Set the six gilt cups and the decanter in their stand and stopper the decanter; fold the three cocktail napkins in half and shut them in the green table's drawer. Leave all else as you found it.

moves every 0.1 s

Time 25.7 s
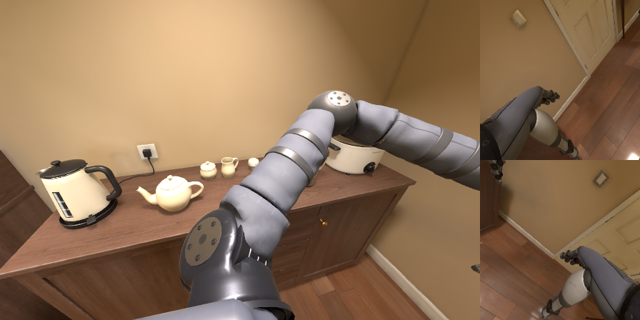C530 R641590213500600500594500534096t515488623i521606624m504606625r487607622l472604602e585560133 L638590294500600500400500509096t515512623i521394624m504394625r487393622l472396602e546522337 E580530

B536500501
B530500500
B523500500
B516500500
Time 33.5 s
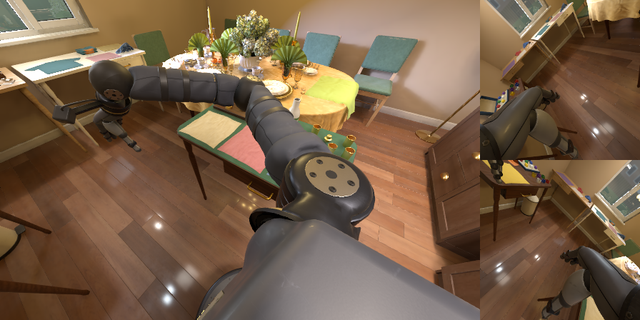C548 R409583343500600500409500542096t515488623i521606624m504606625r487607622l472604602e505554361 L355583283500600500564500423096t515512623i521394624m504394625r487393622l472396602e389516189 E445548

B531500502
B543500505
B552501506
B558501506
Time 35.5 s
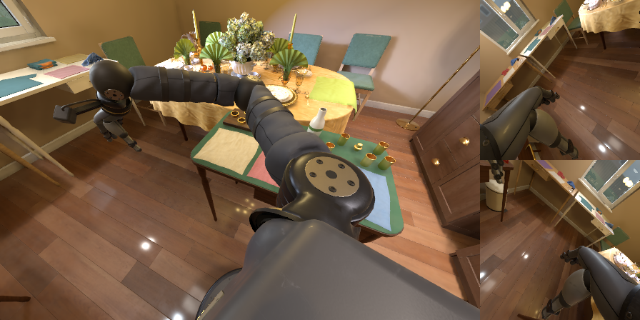C548 R410583343500600500409500542096t515488623i521606624m504606625r487607622l472604602e506554361 L356583284500600500564500423096t515512623i521394624m504394625r487393622l472396602e389516189 E445548

B533498428
B536498423
R501500502 B537498421
B538497419
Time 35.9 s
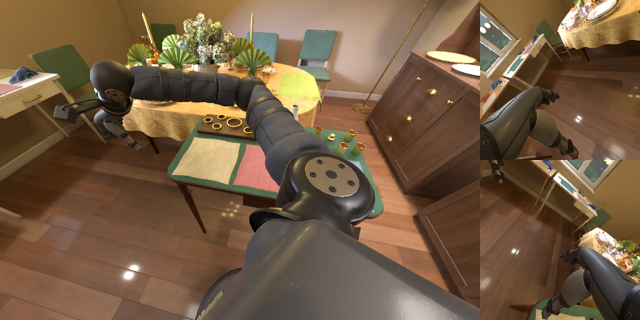C548 R410583344500600500409500542096t515488623i521606624m504606625r487607622l472604602e507554360 L356583284501600500564500423096t515512623i521394624m504394625r487393622l472396602e390516189 E445548

B538497418
B538497420
B536497423
L501499500 B535497427
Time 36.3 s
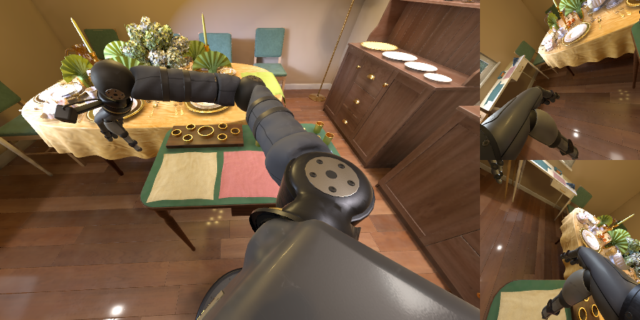C548 R410583344500600500409500542096t515488623i521606624m504606625r487607622l472604602e507554360 L356583284501600500564500423096t515512623i521394624m504394625r487393622l472396602e390516189 E445548

R501499499 B533497432
B530498438
B526498446
L501499498 B523498453
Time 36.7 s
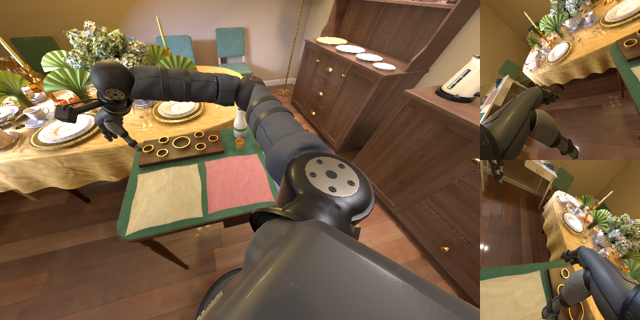C548 R410583343500600500409500542096t515488623i521606624m504606625r487607622l472604602e507554360 L356583284501600500564499423096t515512623i521394624m504394625r487393622l472396602e390516188 E445548

R501499498 B519499461
B515499471
R500499498 L500500498 B510499480
R499499498 B506499488
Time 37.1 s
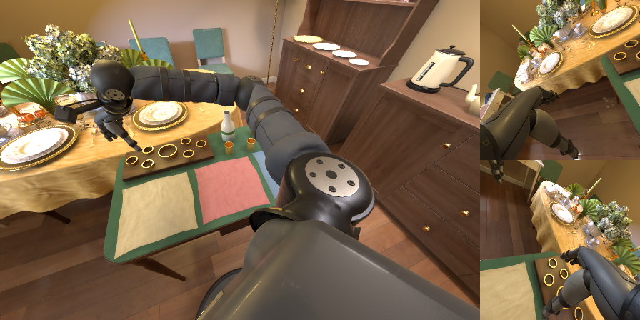C548 R410583343500600500409500542096t515488623i521606624m504606625r487607622l472604602e507554360 L356583284501600500564500423096t515512623i521394624m504394625r487393622l472396602e390516188 E445548

L500499497
R500499498
hold
hold
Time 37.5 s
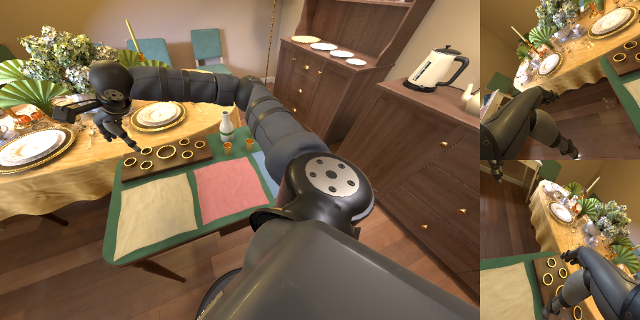C548 R410583343500600500409500542096t515488623i521606624m504606625r487607622l472604602e506554360 L355583283500600500564500423096t515512623i521394624m504394625r487393622l472396602e389516188 E445548

hold
B500500500 E501500
E516497
E540493
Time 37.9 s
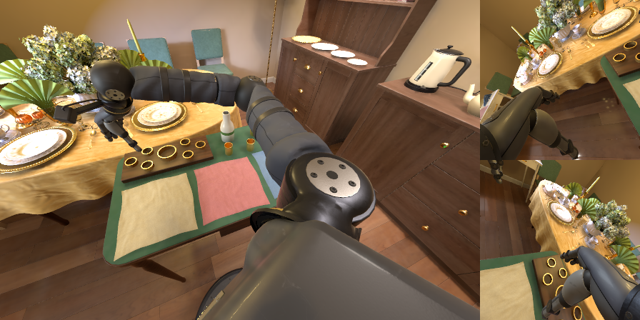C548 R411583344500600500410500544096t515488623i521606624m504606625r487607622l472604602e508554360 L356583286500600500563500422096t515512623i521394624m504394625r487393622l472396602e389516190 E446548

E561489
E564489
E547492
hold
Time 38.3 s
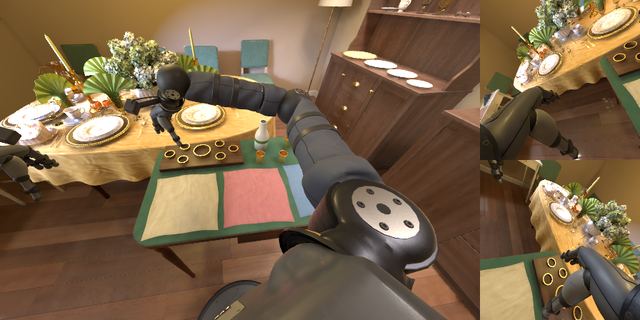C545 R442584362500600500424500565096t515488623i521606624m504606625r487607622l472604602e539554353 L374584318500600500542500409096t515512623i521394624m504394625r487393622l472396602e382517218 E460545

hold
hold
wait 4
Rr500499500
Ri501500500m501500500r500482501l500495503
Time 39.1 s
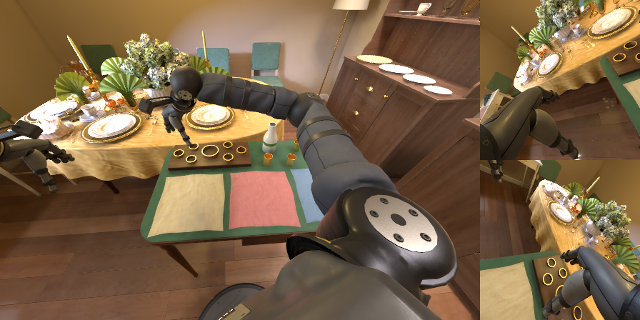C545 R446584364500600500426500567096t515488623i521606624m504606625r487606622l472604602e544555352 L377584323500600500539500408096t515512623i521394624m504394625r487393622l472396602e382517222 E462545

Ri502500500r501452490l503467506
Ri502500500m502500500r502438461l507440489
Rr502457449l507443460
Rr501483462l502471455
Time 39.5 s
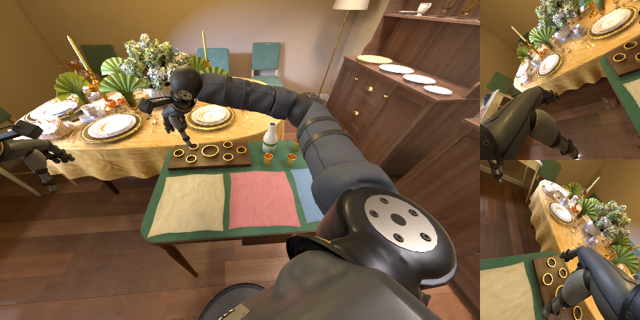C545 R446584364500600500426500567096t515488623i523606624m506606625r489542586l478544591e544555352 L377584323500600500539500408096t515512623i521394624m504394625r487393622l472396602e382517222 E462545

Rr501498481l500496471
Rl500502489
Rt500503501i500494501m500497500r500500495l501500496
R505500500500501500500t500511501i500485501m500488500r500500498
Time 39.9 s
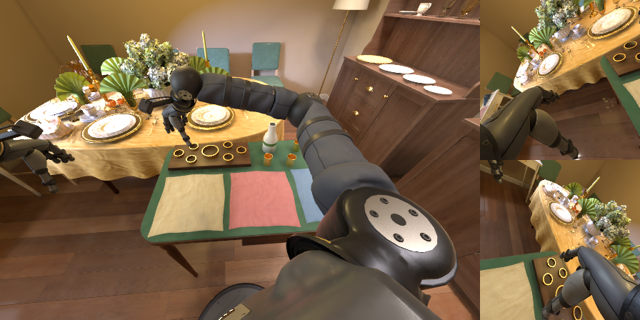C545 R446584364500600500426500567096t515488623i523604625m506606625r490540567l478539561e544555352 L377584323500600500539500408096t515512623i521394624m504394625r487393622l472396602e382517222 E462545

R510500500500502500500t500511501i501486501m500488500
R518500501500504500500t500513500i501489500m500488500
R526501502500505500500t500510500i500496500m500495500
R534501503500506500500t500505500i500497500m500495500
